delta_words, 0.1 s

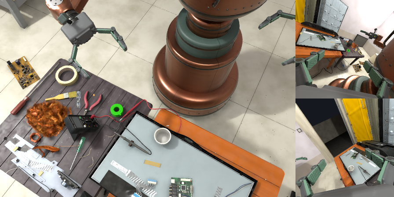R -139 664 464, 63 19 -75, -78 17 -60, 138. L 412 703 560, -86 35 -37, -46 -27 84, 138. Camera 1020, -2 89 46, 100 2 0

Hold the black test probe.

R close 10 L close 11
